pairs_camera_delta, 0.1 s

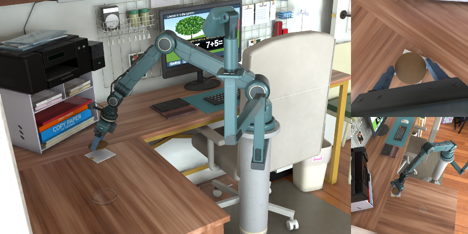R -323 105 1751, -40 80 44, 18 -40 90, 83. Camera 851, -5 -91 -41

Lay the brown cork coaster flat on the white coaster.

position x=+3 y=+27 z=+13 grip=-4
